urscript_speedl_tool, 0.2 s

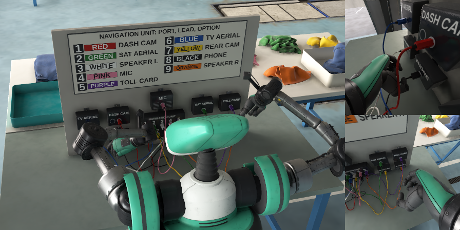R 296 978 1417, -54 84 -3, 34 25 91, 12, tips 17 28 106, 18 66 108, 6 43 75, -10 40 66, -21 39 59. L -192 1198 1457, -14 85 51, 96 1 26, 12, tips 18 -28 106, 18 -66 108, 6 -44 74, -10 -40 66, -21 -39 60. Base. Camera 1272, 2 57 82, 100 -3 0

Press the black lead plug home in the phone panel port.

speedl(in_tool([0.000, 0.000, 0.000, 0.00, 0.00, 0.00]), a=5) # right
rq_move(223) # right
set_thumb([0.000, 0.000, 0.000]) # right
set_index([0.000, 0.000, 0.000]) # right
set_middle([0.000, 0.000, 0.000]) # right
set_ring([0.000, 0.000, 0.000]) # right
set_little([0.000, 0.000, 0.000]) # right
speedl(in_tool([-0.011, 0.041, 0.060, 0.00, 0.00, 0.00]), a=5) # left
rq_move(223) # left
set_thumb([0.000, 0.000, 0.000]) # left
set_index([0.000, 0.000, 0.000]) # left
set_middle([0.000, 0.000, 0.000]) # left
set_ring([0.000, 0.000, 0.000]) # left
set_little([0.000, 0.000, 0.000]) # left
set_base([0.000, 0.000, 0.00])
